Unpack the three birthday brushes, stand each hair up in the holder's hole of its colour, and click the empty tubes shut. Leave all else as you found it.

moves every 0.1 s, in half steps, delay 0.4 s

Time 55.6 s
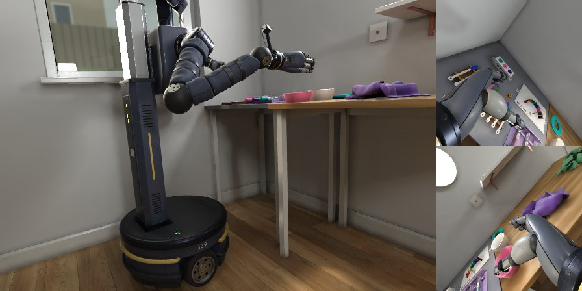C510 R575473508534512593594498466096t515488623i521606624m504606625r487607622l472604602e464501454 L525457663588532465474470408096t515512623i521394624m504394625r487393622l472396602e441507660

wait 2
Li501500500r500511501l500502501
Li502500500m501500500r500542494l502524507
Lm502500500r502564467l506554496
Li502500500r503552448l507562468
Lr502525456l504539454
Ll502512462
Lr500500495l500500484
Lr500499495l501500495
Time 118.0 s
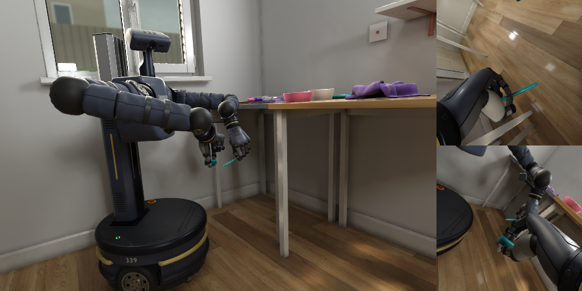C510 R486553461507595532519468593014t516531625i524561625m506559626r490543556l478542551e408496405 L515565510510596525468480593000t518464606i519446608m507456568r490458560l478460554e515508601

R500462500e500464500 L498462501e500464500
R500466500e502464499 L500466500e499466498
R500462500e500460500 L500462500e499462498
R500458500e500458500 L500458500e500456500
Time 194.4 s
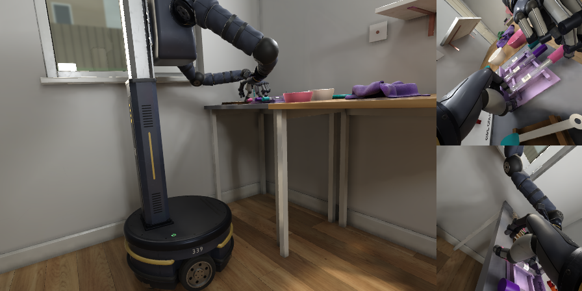C510 R537501606494588547448457574033t533523623i524571625m506571625r490540566l478539560e542463490 L567505628522595478449530581007t515469624i515437626m507457574r490460566l479461559e469468658

R473496482t489500498 L500498500500480500500
R481492486t497501500 L502492499500486500500i500501500e487500509
R490480492t510502503 L503480501500492500500i500498501e494492513
R497464499t518503503 L501466502i499496501
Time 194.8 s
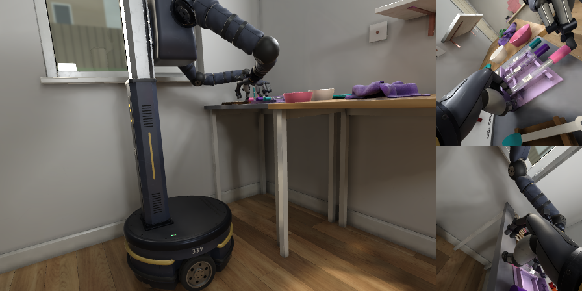C510 R532502603496588548447458574037t508519624i524571625m506571625r490540566l478539560e542463486 L568505629521595478447530579005t515469624i516440625m507457574r490460566l479461559e469468658

R502456503t518503502 L500460500
R502460503 L500464500
R501474502 L500476500
R502488499
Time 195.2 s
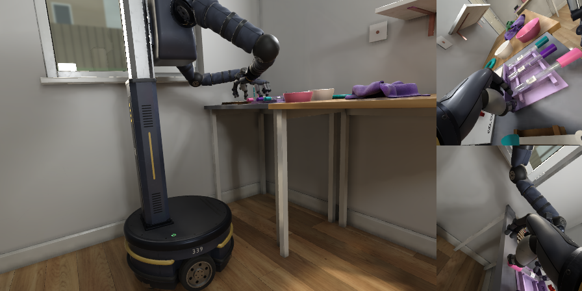C510 R528501600497587548446458573037t495519622i524571625m506571625r490540566l478539560e541462482 L569504629523595481437529572004t515469624i516442624m507457574r490460566l479461559e466469660

hold
R500500500
L500500500
Lt500501500i500497501m499500501
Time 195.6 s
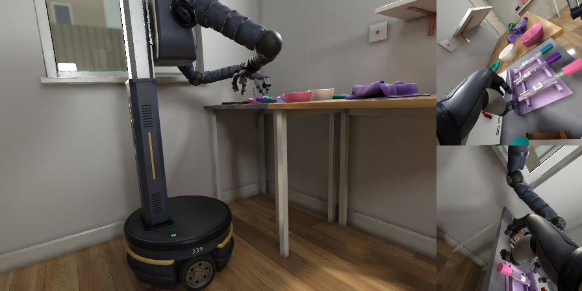C510 R528492601497587548446458573034t514522624i524571625m506571625r490540566l478539560e544459483 L569496629523595481437529571006t515469624i515438625m507457574r490460566l479461559e467467661

Lt500510502i500487503m499499512
Lt500526502i503472502m498488532
Lt500537500i506467500m498461547
Lt501534497i506470497m500440538
Li506482496m502451519
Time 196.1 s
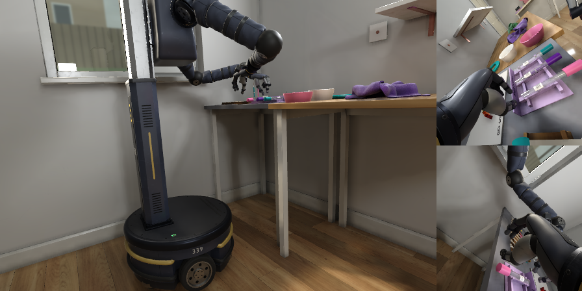C510 R528492601497587548446458573034t514522624i524571625m506571625r490540566l478539560e544458482 L569495629523595481437529571007t515469625i515437626m506457575r490460566l479461559e467466661

Lm502471503
Lt500503499m501490499
hold
hold
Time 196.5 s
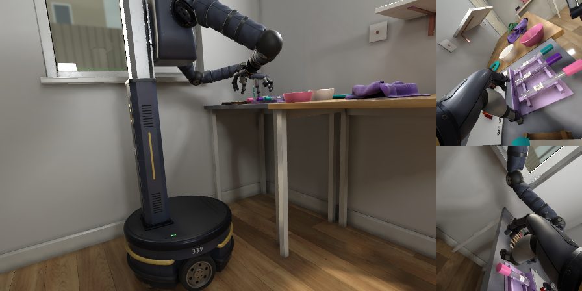C510 R528492601497587548446458573034t514522624i524571625m506571625r490540566l478539560e544458482 L569495629523595481437529572087t515507625i521400626m505411626r490460566l479461559e467466661

R508498497498498501500t501493500i500507500m500507500 L500498493t500487502i500506500m500508500
R518498495495498503500 L503496486500502500500t500484502i500509500m500512500
R530496495493498504500 L503492476500504500500t500485501m500512500
R538496492492496505500 L505490471499504503500t500490500i500508499m500512500
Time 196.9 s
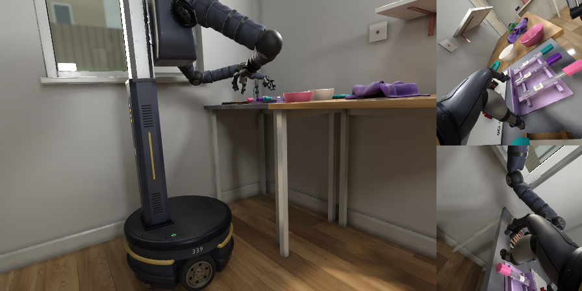C510 R528492601497587548446458573034t514522624i524571625m506571625r490540566l478539560e544458482 L569495629523595481437530572096t515512623i523399626m506394625r490460566l479461559e467466661

R542496491489494505500 L504490466499504503500t500491500i500510500m500512500
R542496491489494505500 L506490465498504501500t500489500i500510500m500512500
R542498491490494507500e514484515 L505494463498504501500t500489500i500511500m500512500
R542504491490496507500 L504500466498504501500t500497500i500501500m500503500
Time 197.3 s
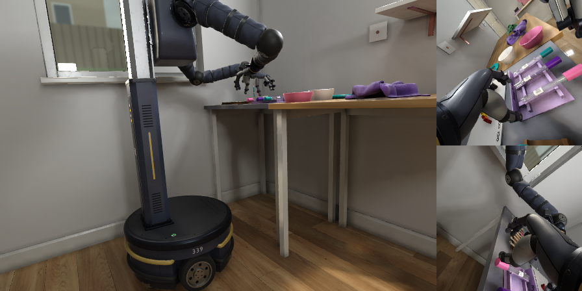C510 R533491600494589545446459574047t515516624i524578625m506578625r490540566l478539560e545458483 L569494625523595481438529573074t515496625i523408626m506406625r490460566l479461559e468467661

R542512491489496505500 L504506466498504501500t501479496i500511499m500511498r500500498l500500498
R542518491489494505500 L504510466498504501500t500498500i500504500m500503500r499500500l500501500
R542520491490494507500 L504512466498504501500t501481495i499513498m500512497r500500499l500500499
R539518491490496507500 L505512468499504503500t499508501i500499500m500499501r500500501l500500501
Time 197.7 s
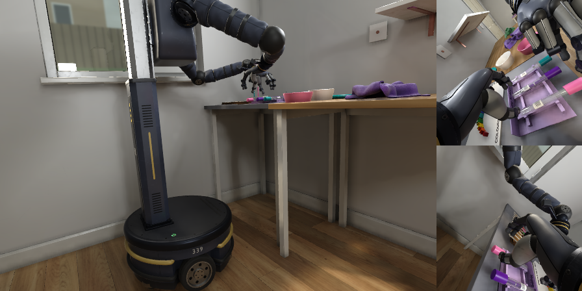C510 R542491597488592538445462574047t515516624i524578625m506578625r490540566l478539560e547455486 L570493618521596479440529574049t515484625i523420626m506421626r490460566l479461559e471466659

R533514492491498504500 L504512473499504503500
R523510495494498502500 L503508479i501495501
R511506498
R503500501 Lm500499500
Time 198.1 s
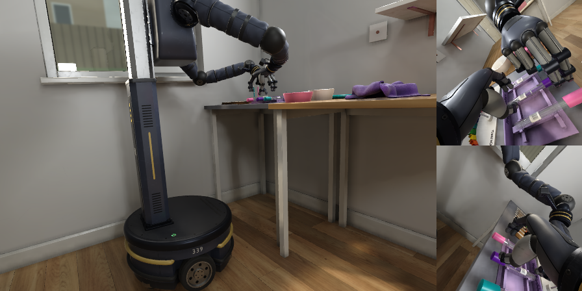C510 R550494596483594531443465575047t515516624i524578625m506578625r490540566l478539560e549454490 L571495611520596478441529575033t516475624i523427625m506427625r490460565l479461559e473468655

hold
hold
R500510500t500505500i500496500m500496500 L500508500t500495500i500505500m500505500
R501520497i500495500m500495500 L500518500498500501500
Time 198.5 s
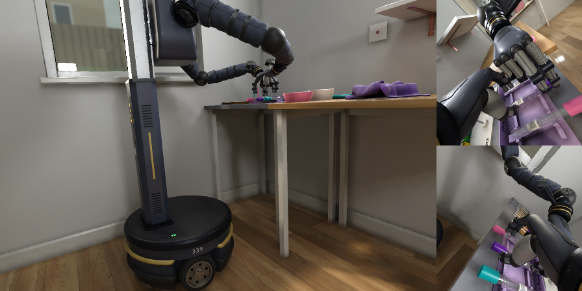C510 R555497594480595526443467575047t515516624i524578625m506578625r490540566l478539560e550453494 L572497607518596477442529576041t515481624i524425626m506425625r490460566l478461559e475468653

R499526498t500505500i500495500m500495500 L499526498t500495500i500506500m500505500
R500528500t500504500i500495500m500495500 L500528500t500495500i500506500m500505500
R500526500t500504500i500495500m500495500 L500524500t500496500i500506500m500505500
R500518500i500495500m500495500 L500518500t500496500i500506500m500505500
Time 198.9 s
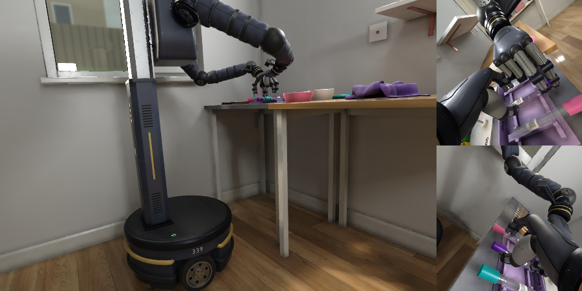C510 R555497594481595526443468575046t515516624i524577625m506577625r490540566l478539560e550454494 L572497607518596477442529576040t515481624i524426626m506425625r490460566l478461559e475468653

R500510500t499503500i500495500m500495500 L500510500t500496500i500506500m500505500
Rt499504500i500495500m500495500 Lt500495500i500506500m500505500
Ri500495500m500495500 Lt500495500i500506500m500505500
Rt500504500i500494500m500495500 Lt500495500i500506500m500506500
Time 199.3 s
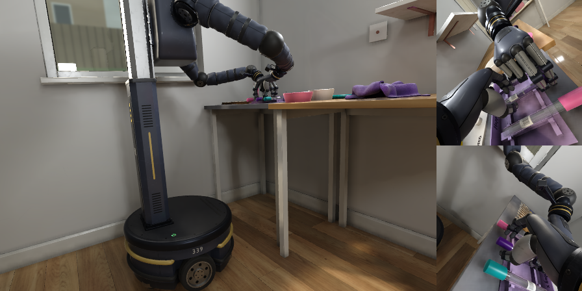C510 R555503594481595526443467575033t516522624i524571625m506571625r490540566l478539560e548456495 L572503607517596477442529576026t515474625i524434626m506433626r490460566l478461559e475470651

Rt500504500i500494500m500495500 Lt500495500i500506500m500506500
Rt500504500i500494500m500495500 Lt500500499i500501500m500506500
Rt500504500i500494500m500495500 Lt501492498i499506498m500503498
Rt501507498i499496498m500497498 L500502500t502477492i497512495m500509495r500500498l501500498
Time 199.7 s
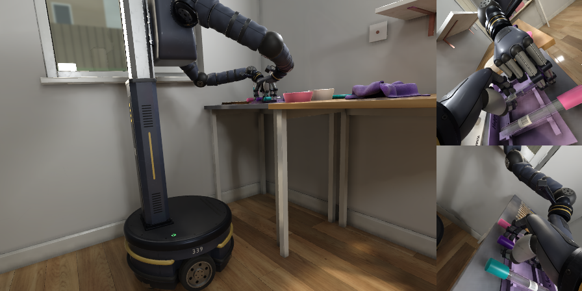C510 R555504594481595526443467575022t515526624i524564626m506564625r490540566l478539560e548457495 L572504607518596477442529576014t515469625i524441626m506439626r490460566l478461559e475470651

Rt502522493i498490496m500491495r500500498l500500498 Lt504464484i496518492m499514491r500500497
Rt504534485i496484492m499485491r500500497l501500497 Lt504462482i496520491m499516491l501500497
Rt505536483i496482492m499483491 Li496521491m498517491r500500497
R499500498i496480492m499482491r500500497l501501497 Lr500500497l501500498
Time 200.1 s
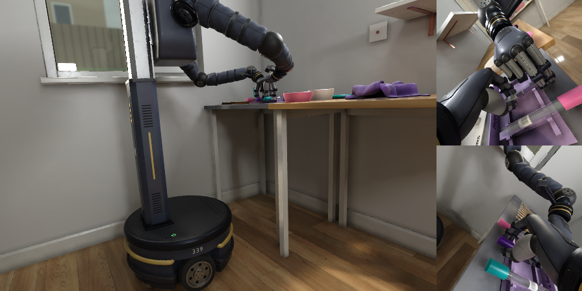C510 R555504594481595526443467575016t515528625i524559626m506560626r490540566l478539560e548457495 L572504607518596477442529576011t515469625i524443626m506443626r490460566l478461559e475470651

R497498495500500500500t504534484i497479491r500500497 Lt504463481l501500498
R488498489m499481490l501500498e501494487 Lr500500497l500500498
R477500484r500500497l500500498
R471500481 L503500505499500498500r500499497l500500498
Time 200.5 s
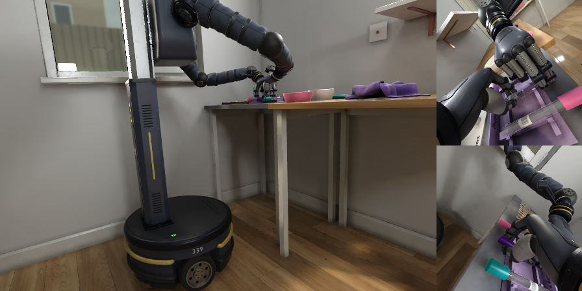C510 R555505594480595526443468575013t515532624i523559626m506560625r490540563l479539557e548457495 L572504607518596477442529576008t516467624i526444626m510444625r490460563l479461556e475470651

R468502480t508534484r500501497l500500498
R481500486 L503500501
R490500492r500501498l500501498 Lt503462481i501520490r499499498l500499499
hold
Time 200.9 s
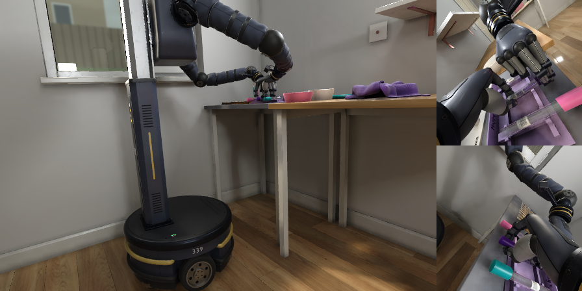C510 R552504592481595526443468575012t513532624i520559626m508559625r490540560l479540554e548456492 L572504607517596476442529576007t516467624i518445626m508445624r490460559l479461554e474470651

hold
Rr499501499l500501499 Li496516492r500498499l500499499
Li495515493m495516490
hold
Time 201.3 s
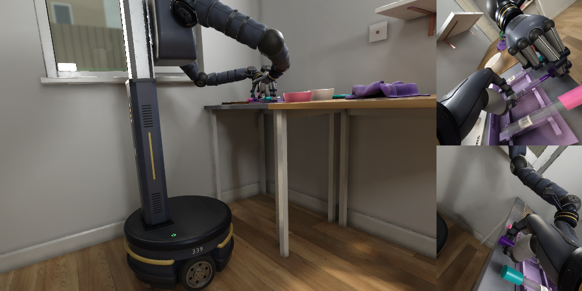C510 R549504589481595526443468575012t513532624i520559626m508559625r490541557l479540552e547456488 L572504607518595476442530576007t516467624i519445626m508444625r490459558l479461553e475470651

Li498518492m495517490l500499500
hold
R497500499t506529488i501483493m497484492r500501499 L497500499t503468486i499515494m496515493
R492500496t505523492i501486495m497487494 L492500496t503474490i502514495m497511495
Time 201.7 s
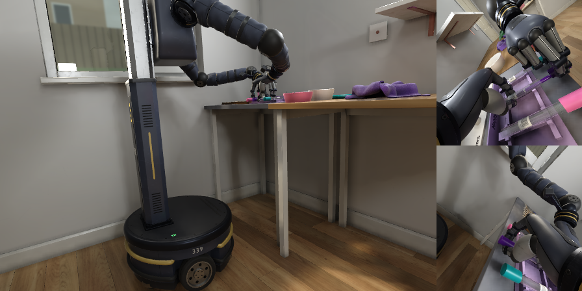C510 R549504589480595526443468575012t514532624i520559626m508559625r490542556l478542551e547456488 L572504607518595476442530576007t515467624i522445625m510444625r490457556l478459551e475470651

R489500491t505520494i501489496m497488495 L490500492t502477492i502512496m497510496
R486500490t504518494i498492497m498490495 L489500491t501480493i500508497
R490500492t503517495i499493498m499492497 L489500491t501481494i499506498m498508497
R495500496t501516495i499494498m500494497 Lt501482494i499505498m498506497
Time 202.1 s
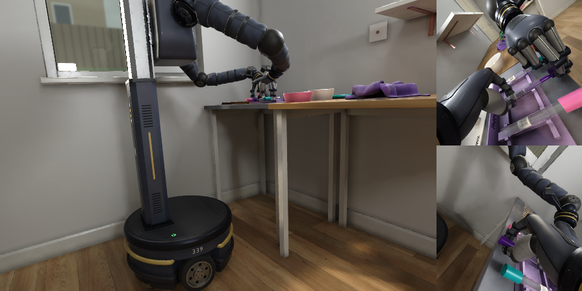C510 R549504589480595526443467575012t514531624i522559626m508559625r490542556l478542551e547456488 L572504607518595476442530576008t515467624i519445625m509444624r490457556l478458551e475470651

Rt500514496m501495498 Lt502484495
Rt500513496 Lm499506497
Lt502485496
Rt500512497 Lt502486496m500506498
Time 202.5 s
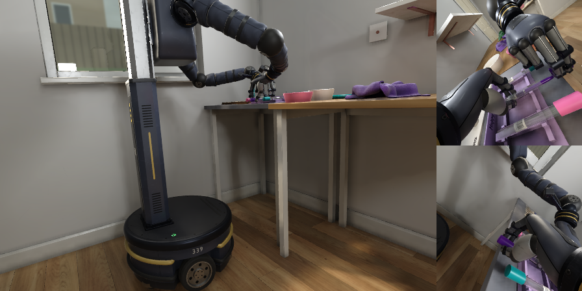C510 R546504587481595526443468575014t517530624i524559626m505558625r490543555l478542551e546457485 L570504606518595476442530576009t514468625i524445626m507443625r490457556l478458551e473471651

R496500498i498494498m499494497 Lt501492498i499503499m500503499
R491500494 Lt500499500i500501500m500501500
R484496487500502500500t501512497 Lt500501500i500499500m500499500
R476490478500504500500m500495498 Lt500502500i500497500m500497500
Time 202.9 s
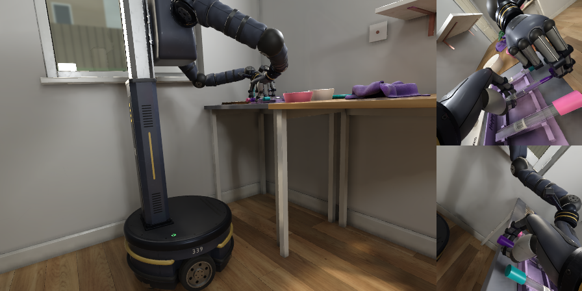C510 R546505587480595526443468575014t516530624i525559626m507559625r490543555l478542551e546457485 L570504605518595476442530576009t514467625i524444626m506443625r490457556l478458551e473471651

R475482469 Lt500503499i500496499m500496499
R482470462500502500500 Lt500506499i500490499m500493499r500501502l500501501
R494464454e497470452 L500498500t501508500i500489500m500491500r500503503l501502503
R504464447 L499492498t501505500r500502506l501502506
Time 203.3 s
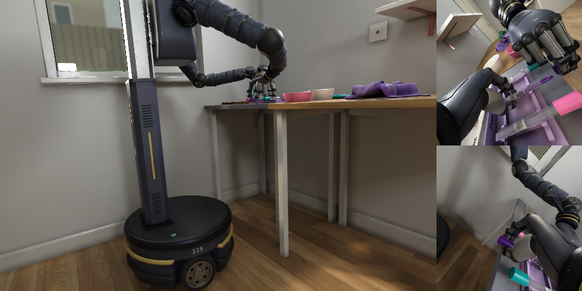C510 R544504585481595526444468576014t515529624i524559626m506559625r490543555l478542551e545457483 L570504605518595476442530576012t514469625i524443626m506442626r490457556l478458551e473471651

R515468442 L496484498t501502500r500500505l500500504
R521474438 L493476497501502502500r500500503l500500502
R525476436 L487472492501502509500r500500502l500500502
R526478437 L477474484499504517500r500500502
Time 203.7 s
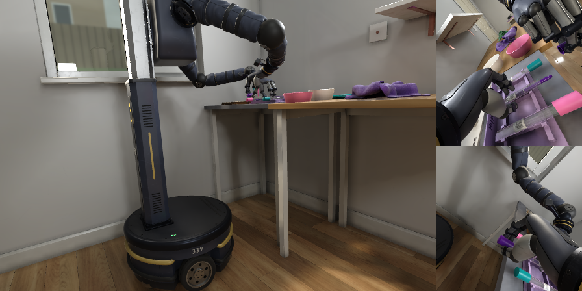C510 R541499578481595526445468577014t515529624i524559626m506559625r490543555l478542551e544453473 L570504605518595476442530576025t514474624i524434625m506435625r490458558l478459552e473471651

R523482447 L467478476498506526500r500500502
R515486461 L463480469498508530500i500500499r500500502l501500501
R509492477 L462482468498508533500l501500501
L461484470498508533500
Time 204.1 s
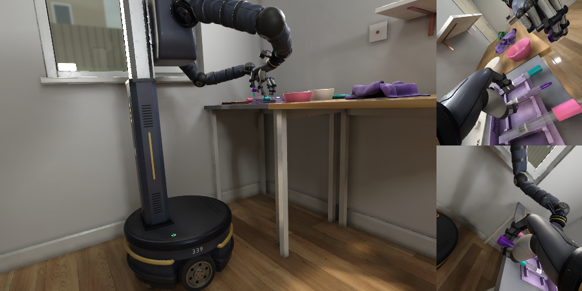C510 R545492563481595526445468577014t515529624i524559626m506559625r490543555l478542551e541447463 L568499604513596476442527577031t515476624i524430626m506431625r490459563l478460557e473470652

R502500499 L466488474497506528500r500501501l500501501
L475490480499504520500
L485494488499504513500
L492498496
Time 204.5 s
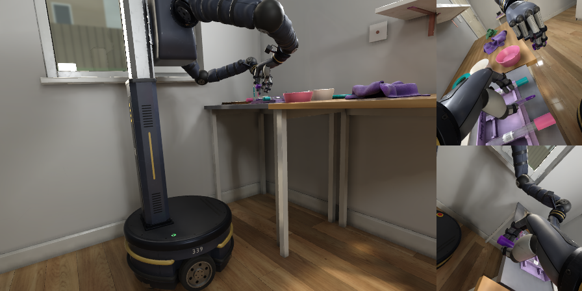C510 R548489556481595526445467577014t515529624i524559626m506559625r490543555l478542551e538443457 L559495597491596474442516580031t515476624i524430625m506431625r490459565l479460559e477467653

hold
hold
hold
Lt500503501i499496502m500503498
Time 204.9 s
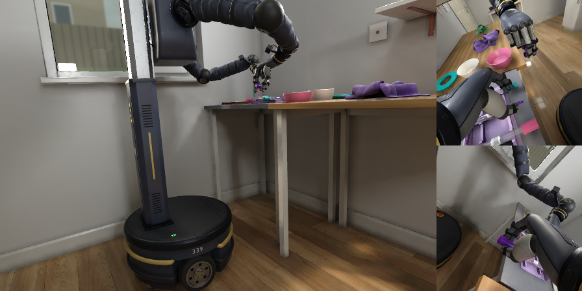C510 R549489556481595526445468577014t515529624i524559626m506559625r490543555l478542551e538443457 L554493594477594474443509581031t515476624i524430625m506431625r490460566l478461560e479466652

Lt500513502i497484503m499515488
Lt500525501i496473501m499522472
Lt500530498i495471497m500521457
Lt500524497i494480496m501512466
Li495490497m501504481
Lm501501494
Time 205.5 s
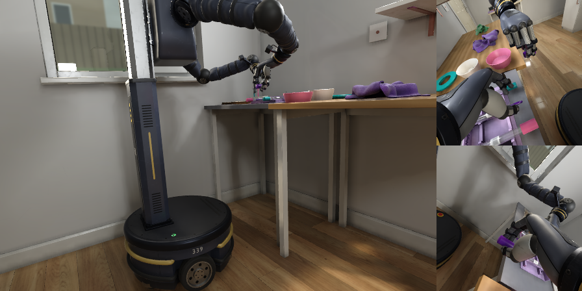C510 R549489556481595526445468577014t515529624i524559626m506559625r490543555l478542551e538443457 L553493594477594474443509581035t515480625i523424627m506436622r490460566l478461560e480466652

Lm500499495
Lt500497501i499503501
L499502498500498500500t500489502i499511502
L498504497t500489501i500511501
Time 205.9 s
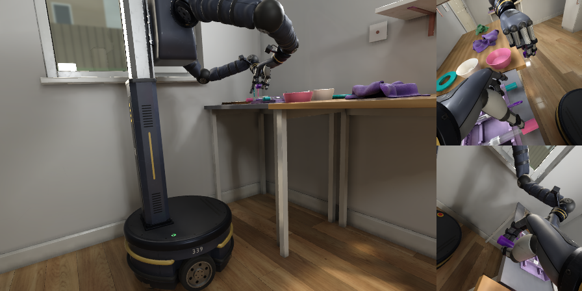C510 R549489556481595526445468577014t515529624i524559626m506559625r490543555l478542551e538443457 L553493594477594474443509581071t515512623i516395624m506457579r490460566l478461560e480466652

Rt500512497 L494508494500496500500t500487500i500513500
L491512494500494500500t500491500i500510500
L492516496500494500500t500489500i500512500
L493518497500494500500t500487500i500513500
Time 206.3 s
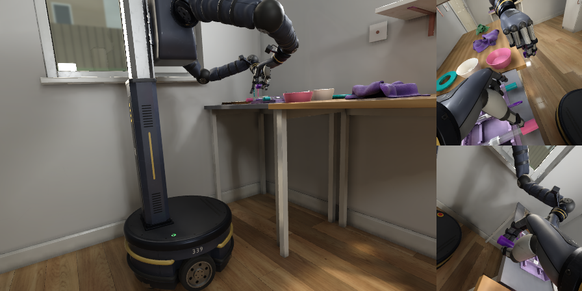C510 R549489556481595526445468577014t515529624i524559626m506559625r490543555l478542551e538443457 L553493594477594474442509581061t515506625i515402626m506456574r490460566l478461560e479466652

L496522498t500489500i500511500
L497526499t500490500i500512500
L499526498t500491500i500511500
L499524498t500491500i500505500
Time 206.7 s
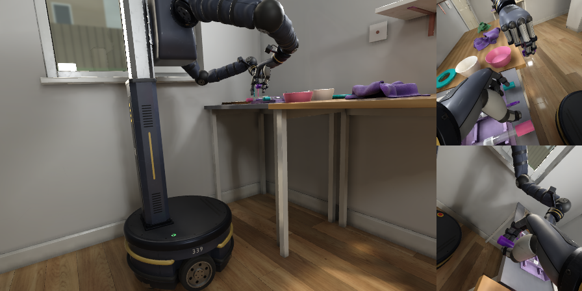C510 R548489556481595526445468577014t515529624i524559626m506559625r490543555l478542551e538443457 L552496592478594473439509579041t515492625i515416625m506456574r490460566l478461560e477468652

L500520500t500495500i500503500
L500514500t501497499i501506499m500500499r500500499
L500506500t500498500i500503500m501500500r500499500
Lt500497499i500503499m501500500r500499500
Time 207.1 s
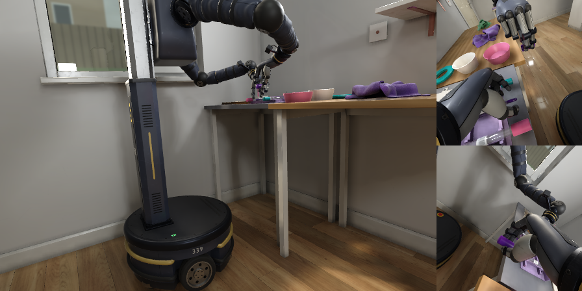C510 R549489556481595526445468577014t515529624i524559626m506559625r490543555l478542551e538443457 L552501592478594472438509578021t515480625i515430626m506457574r490460566l478461560e475470651

Lt500493499i500505499m500500499r500500499l501499499
Lt500499500i500501500m499500500r500501500l501500500
Lt500500501
L499502503t500498501i500502501m500500501r500500501
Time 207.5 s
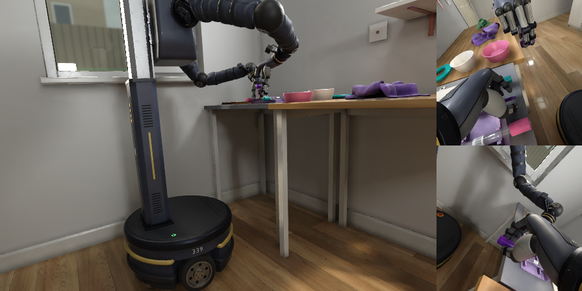C510 R549489556481595526445468577014t515529624i524559626m506559625r490543555l478542551e538443457 L552504592479594473438509578015t515475624i516434625m507457574r490460566l478461560e475471650

L499506503498500501500t500496500
Lt500494500i500504500
L500504500t500494500i500506500
L500502500
Lt500495500i501505500
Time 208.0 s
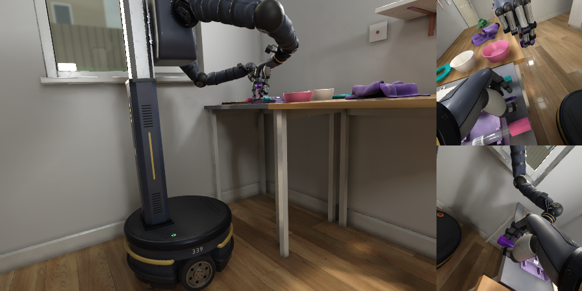C510 R549489556481595526445468577014t515529624i524559626m506559625r490543555l478542551e538443457 L552504592479594473438509578011t515473624i516435625m506457574r490460566l479461559e475471650

Lt500495500i501506500
Lt500495500i501506500
Lt500497498i500504498
L496500498t500492497i501508496m500500497r500500497l500499498
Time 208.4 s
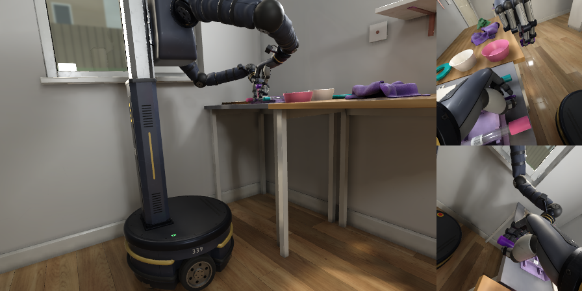C510 R549489556481595526445468577014t515529624i524559626m506559625r490543555l478542551e538443457 L552505592478593472438509578001t515465625i516442626m506457574r490460566l479461560e475471650

L490500492t501491496i502508496l500500497
L482500488t501490497i502509497m500500497r500500497l501500497
L476498482m500500497r500500497l501500497
L473498482i501509497m500500497r500500497
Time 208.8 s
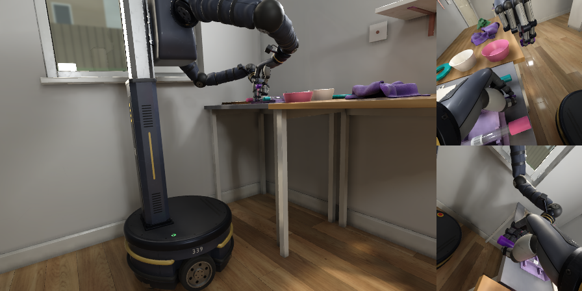C510 R549489556481595526445468577014t515529624i524559626m506559625r490543555l478542551e538443457 L551505592478593472438509578000t515464625i516445627m506457574r490460566l479461560e475471650

L477498484m500500497r500500497l500500498e488502508
L481500486m500500497r500500497l500500498
L490500492
Lm500500497r500499497l500499498
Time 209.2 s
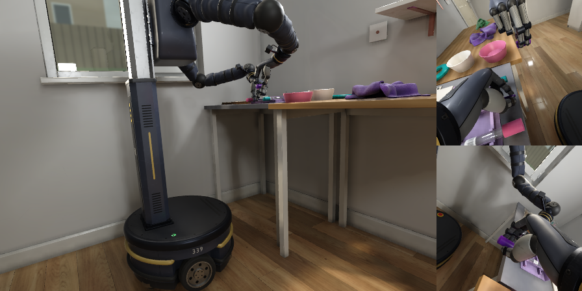C510 R549489556481595526445468577014t515529624i524559626m506559625r490543555l478542551e538443457 L549505590478593472438509578000t515462624i517445626m506457571r490460563l479461557e472472650

hold
hold
Lt501495499i501505499
Lt500499500i500501500m500500501r500501501l500500501
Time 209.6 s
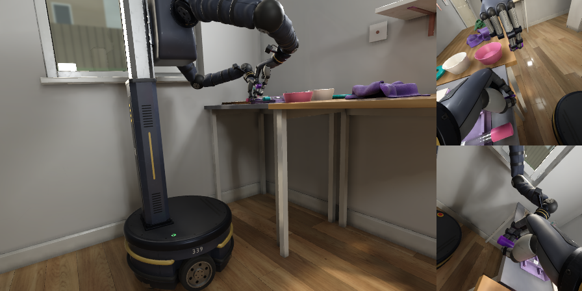C510 R549489556481595526445468577014t515529624i524559626m506559625r490543555l478542551e538443457 L544505587478593472438509578000t515463624i517445626m506456567r491460559l479461554e470473651

Lt500501500i500499500
Lt500503500i500498500
Lt500504499i500496499
Lt500507499i499492499m500500502r500500502l500501501
Lt500506500i499492500m500500505l501502503
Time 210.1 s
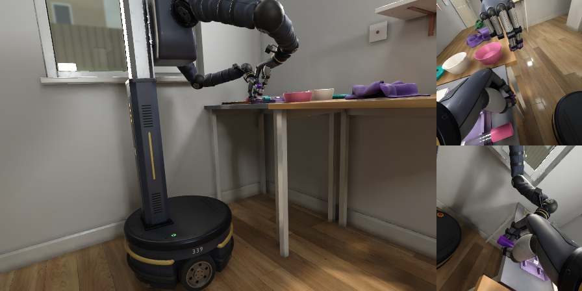C510 R549489556481595526445468577014t515529624i524559626m506559625r490543555l478542551e538443457 L544505587478593472438509578000t515463625i517444626m506456565r491459557l479460552e470473651

Li499494500r499499505
Lm500500505r499500504l501501503
Lm500501503l500500502
L504498502i499500500m500500502r500500502
